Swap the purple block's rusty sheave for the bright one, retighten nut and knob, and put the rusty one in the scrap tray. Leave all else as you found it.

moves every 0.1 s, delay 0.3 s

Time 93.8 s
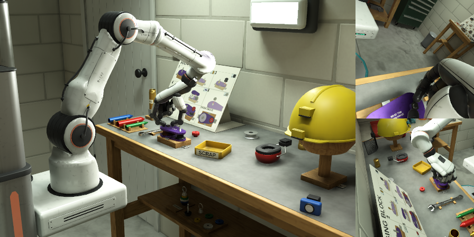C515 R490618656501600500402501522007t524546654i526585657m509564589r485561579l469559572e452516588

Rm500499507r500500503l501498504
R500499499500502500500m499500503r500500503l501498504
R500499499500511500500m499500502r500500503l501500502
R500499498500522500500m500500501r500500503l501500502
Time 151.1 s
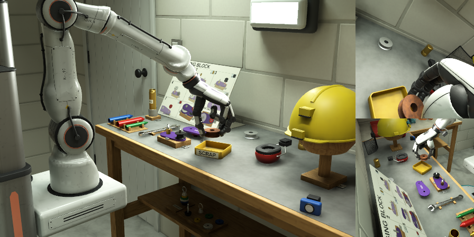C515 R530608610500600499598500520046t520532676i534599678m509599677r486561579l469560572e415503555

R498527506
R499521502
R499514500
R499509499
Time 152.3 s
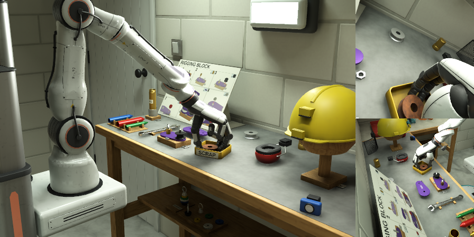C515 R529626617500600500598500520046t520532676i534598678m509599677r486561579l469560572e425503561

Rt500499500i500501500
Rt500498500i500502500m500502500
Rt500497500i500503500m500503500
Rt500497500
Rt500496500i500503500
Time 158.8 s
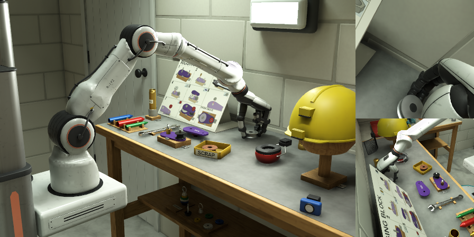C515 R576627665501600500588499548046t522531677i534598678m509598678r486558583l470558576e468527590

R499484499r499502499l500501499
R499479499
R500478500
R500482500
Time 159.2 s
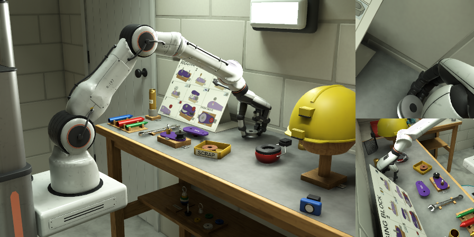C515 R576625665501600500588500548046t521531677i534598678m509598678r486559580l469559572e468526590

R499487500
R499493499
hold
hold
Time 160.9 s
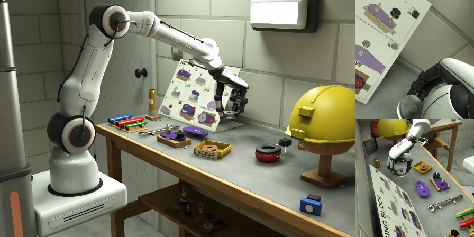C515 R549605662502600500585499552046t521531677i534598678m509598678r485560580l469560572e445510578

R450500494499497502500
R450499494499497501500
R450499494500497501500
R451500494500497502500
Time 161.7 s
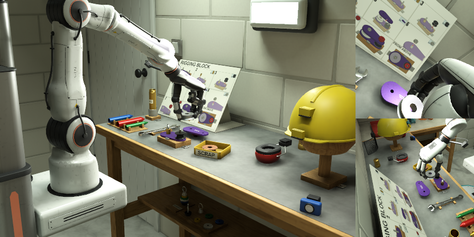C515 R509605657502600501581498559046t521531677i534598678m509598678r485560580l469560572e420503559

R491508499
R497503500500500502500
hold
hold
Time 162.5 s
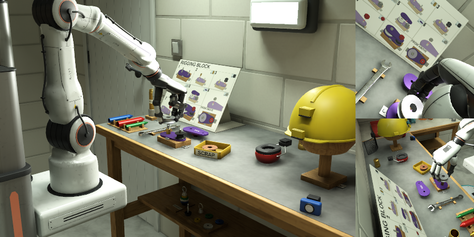C515 R490608655501600500578500562046t521531677i534598678m509598678r485560580l469560572e414503551

R500511499
R500507499
R500504499
R500503499
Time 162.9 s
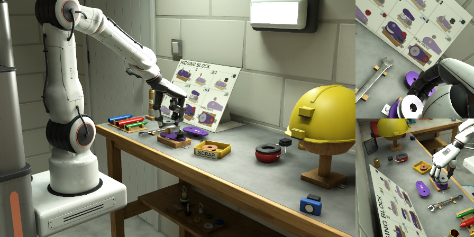C515 R490613656500600500578500562046t521531677i534598678m509598678r485560580l469560572e416503554

hold
hold
R501503499
R501503500
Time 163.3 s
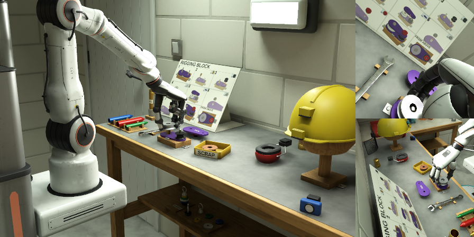C515 R490614656501600500578500562045t521531677i534598678m509597677r485560580l469560572e416503555

hold
R499499500
R498498500
R498498499
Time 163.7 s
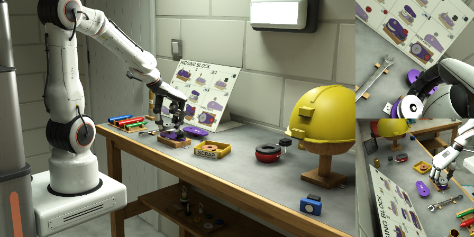C515 R491615656500600500578500562045t521531677i534598678m509597678r485560580l469560572e417503555

R499498498
R500499497
hold
R501499498
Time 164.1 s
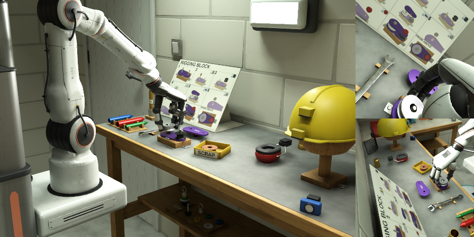C515 R490615656500600500578500562045t520531677i534598678m509597678r485560580l469560572e417503555

R502499499
R502500500
R501499501
R500499501
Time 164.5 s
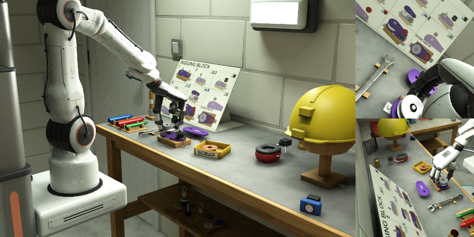C515 R490615655500600500578500562045t521531677i535598678m509597678r485560580l469560572e416503554

hold
R499499499
hold
hold
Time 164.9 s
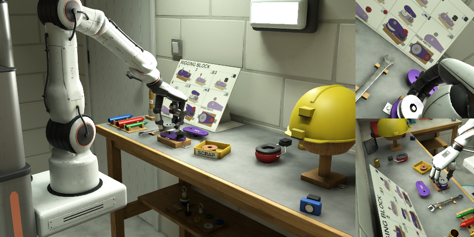C515 R491615656500600500578500562045t521531677i535598678m509597678r485560580l469560572e417503555

hold
R500505499
R500511499
R500511499
R500507499
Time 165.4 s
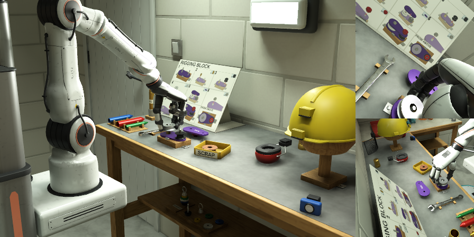C515 R490615656500600500578500562045t521531677i535598678m509597678r485560580l469560572e417503555

R500503499
R500501499
hold
hold
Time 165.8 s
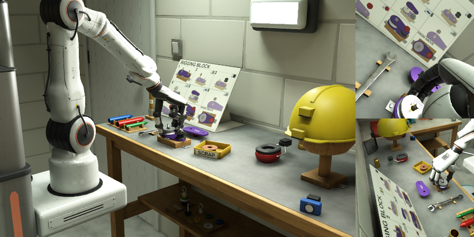C515 R490619656500600500578500562045t521531677i535598678m509597678r485560580l469560572e418503557

Rt501509499i499495499m500496499
Rt500499500i500499500m500499500
Ri500501500m500501500
Rt500499500i500502500m500502500
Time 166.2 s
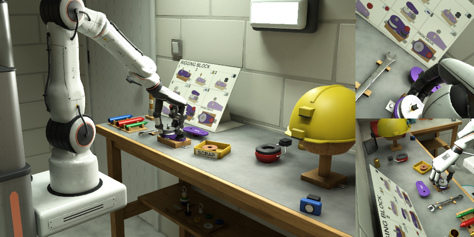C515 R490619656501600500578500562045t521531677i534598678m509597678r485560580l469560572e418503557

Rt500499500i500503500m500503500
Rt500498500i500503500m500504501
Rt500493500i500510500m500512501r500499502l501497503
Rt500488500i499514500m500521501r500497509l500498504
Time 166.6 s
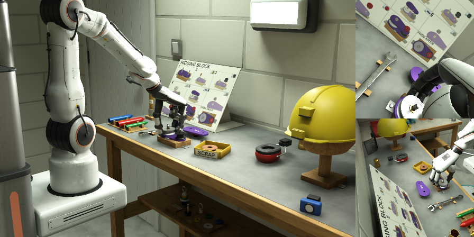C515 R490620656501600500578500562049t521528677i535599678m509597677r485560580l469560572e418503557

Rt501491500m500522501l501498508
Rt501497500m500508500r500499504l501499505
Rm500498500r500500503
Rr500500503l500500502
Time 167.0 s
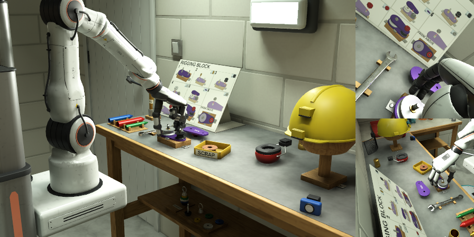C515 R490620656500600500578500562074t521518677i534612678m509614678r486558586l469557576e418503557

R500496499l500500502
R500490499m500499500r500500503l501500502
R500484499r500500503l501500502
R500480499
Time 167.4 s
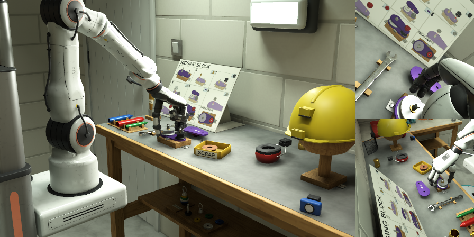C515 R490620656500600500578500562077t522517677i534615678m509616678r486557590l469556581e418503557

R500483500l500499502
R500491500
hold
Rl501500500
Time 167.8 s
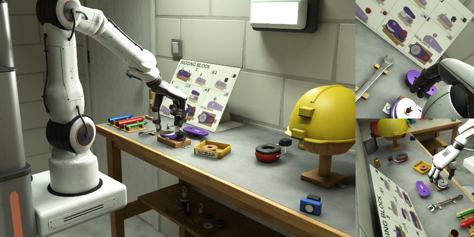C515 R490613656501600500578499562077t522517677i534615678m509616678r486557594l470556584e416503554

hold
R502494500
R507485503
R520483509500499500500
R539491518500497500500
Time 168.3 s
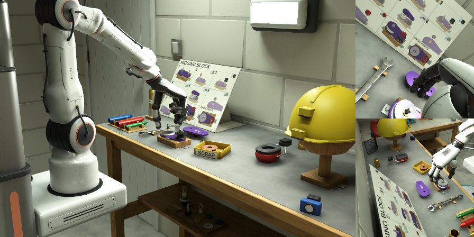C515 R490612656500600500578500562077t522517677i534615678m509616678r486557594l470555585e416503553

R552498525500497500500
R556500526500497500500
R546505521501498499500
R528515512
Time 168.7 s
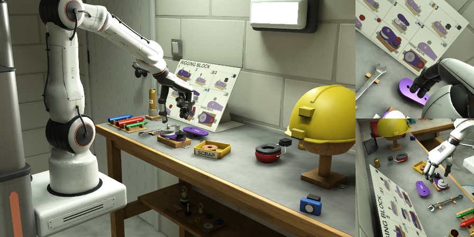C515 R499607660500600499577500564077t522517677i534615678m509615678r486557594l470555585e420503559

R510516504
R502508500
hold
R499499498
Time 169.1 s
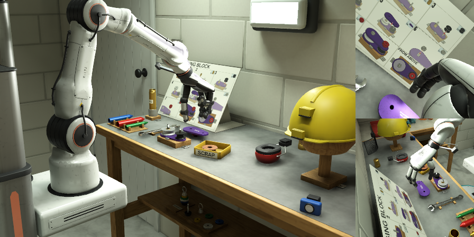C515 R517609669499600498575502567077t522518677i534615678m509616678r486557594l470555585e433506573

hold
R500502499
R500507499500502500500
R499514498500504500500
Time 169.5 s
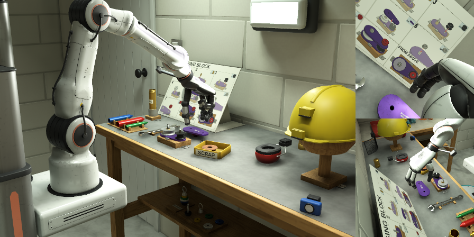C515 R519612669500600500575500566077t522517677i534615678m509615678r486557594l470555585e433506574

R499520498500504500500
R499522498500503500500
R499518498
R500512499
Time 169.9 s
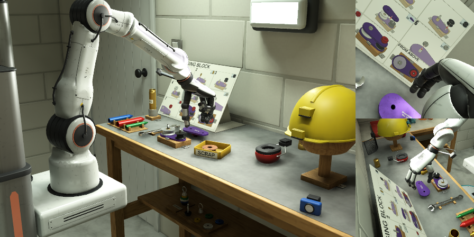C515 R519616669501600500577500564077t522517677i534615678m509615678r486557594l470555585e434506575

R500507499
R500503499
hold
hold
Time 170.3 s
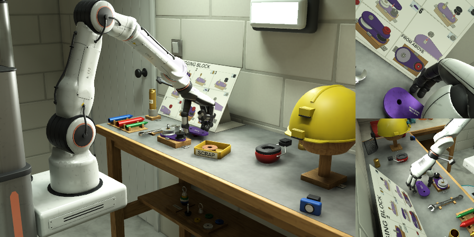C515 R519623669500600499578500562077t522517677i534615678m509615678r486557594l470555585e436507578

R499499499t500502500i500497500m500497500
Rt500508500i500491500m500491500
Rt500511500i500488500m500488500
Rt500511500i500489500m500489500
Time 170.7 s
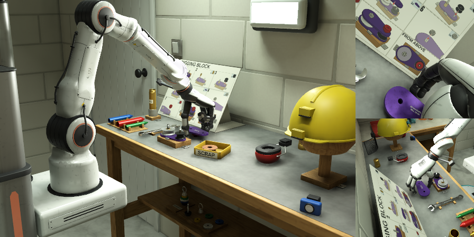C515 R519625669500600500578500562076t522518677i534615678m509615678r486557594l470555585e437508578

Rt500504500m500495500
Rt500502499i500497499m500500499
Rt501510498i499494498m500497498r500500497l500501497
Rt501518497i499491498m500493498r500500496l501500496
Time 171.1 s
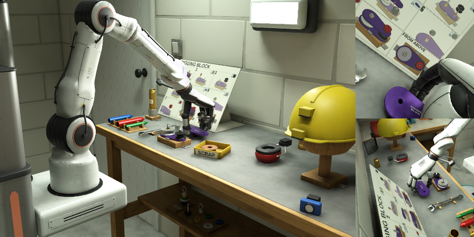C515 R519625669500600500578500562056t521526677i534605679m509603678r486557594l470555585e437508578

Rt502519496i499490498r500500496l501501496
Rt502520496i499488498m500492498r500500496l501501496
Rt502519497r500500496
Rm499491498r500501496l500501497
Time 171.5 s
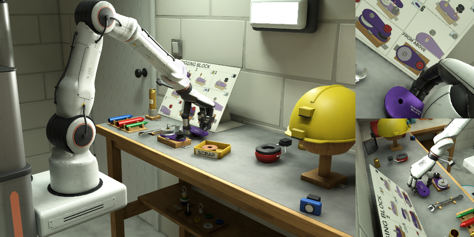C515 R519625669500600499578500562055t521527677i534604678m509602677r486557591l470556582e437508578

Rr500501496l500501497
hold
Rm500493498r500501496l500501497
hold
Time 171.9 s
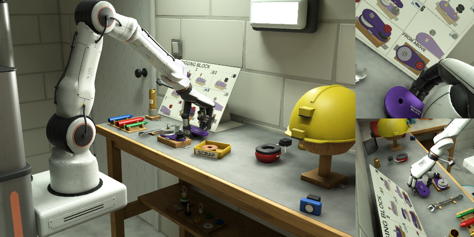C515 R519625669500600499578500562054t521527677i534603678m509601677r486558586l470557577e437508578

hold
R500498499r499502498l500501498
hold
hold
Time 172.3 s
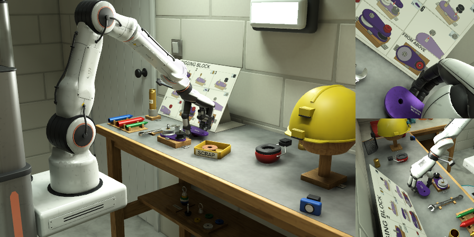C515 R519625669500600499578500562054t521527677i534603678m509601677r486558582l469559574e437508578

hold
R499488499
R498475498
R495462495
R489459490
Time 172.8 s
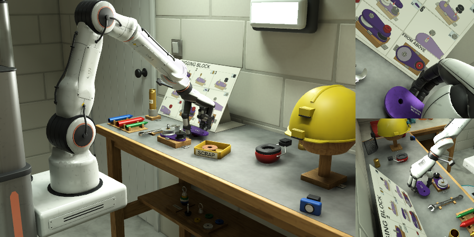C515 R519625669500600499578500562054t521527677i534603678m509601677r485560580l469560572e437508578

R476471480500501500500
R465488470
R460498466
R462500467
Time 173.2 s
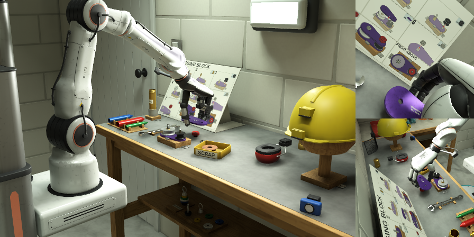C515 R517613668501600500579499562054t521527677i534603678m509601677r485560580l469560572e431505571

R469503473
R480505482
R490505491t503520497r500501499
hold
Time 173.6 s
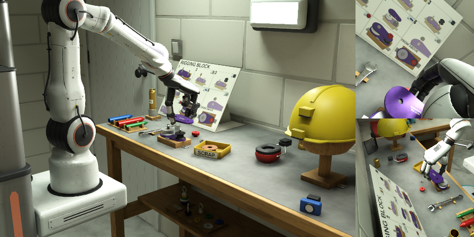C515 R501608654502600501579498561054t521527677i534603678m509601677r485560580l469560572e417503555

hold
hold
hold
hold
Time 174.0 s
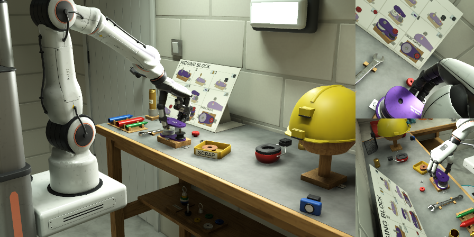C515 R495610649501600500579499561054t522527677i534603678m509601677r486561579l469560572e413503551

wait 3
R500503500
R500506500
R500507499500501501500
R500505499
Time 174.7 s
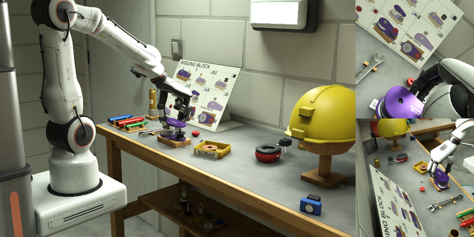C515 R495610649501600500579500561054t522527677i534603678m509601677r486561579l469560572e414503551

R500502499500500500500
hold
hold
R500501500
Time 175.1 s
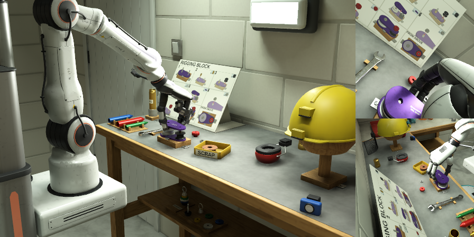C515 R495612649500600500580500561054t522527677i534603678m509601677r486561579l469560572e415503553

R500503500
R500505499
R500506499
R500506499
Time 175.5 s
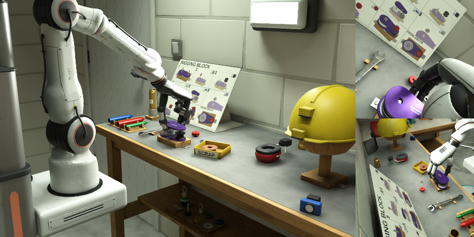C515 R496613650500600499579500561054t522527677i534603678m509601677r486561579l469560572e415503553

R500505499
R500503499
R500502499
hold
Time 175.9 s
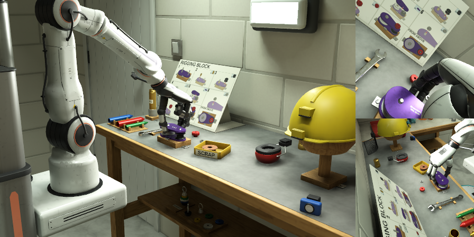C515 R496616650500600499579500561054t522527677i534603678m509601677r486561579l469560572e416503554

hold
Rt501515498i499491499m500494499
Rt500505500i500497500m500498500
Rt500499500i500501500m500501500
Rt500499500
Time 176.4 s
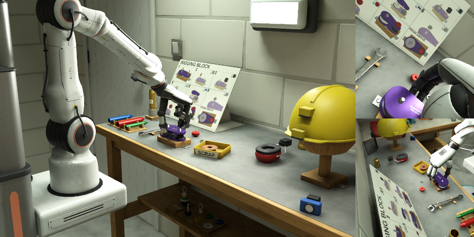C515 R496617649500600499579500561054t522527677i534603678m509601677r486561579l469560572e416503554

Rt500499500i500502500m500502500
Rt500498500i500502500m500502500
Rt500495500i500506500m500507500r500499502l500499502
Rt500492500i500509500m500511500
Rt500495499m500510500r500497508l501497507
Rr500498506l502496506
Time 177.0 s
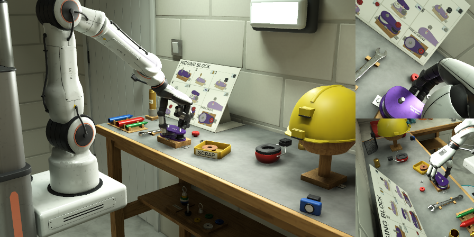C515 R496617649500600499579500561059t522524677i534606678m509603678r486561579l469560572e416503554

Rt499500500i499501500l501498507
Rr500500503l501500505
R500498500r500500503l500501504
R500492500r500500503l501500503
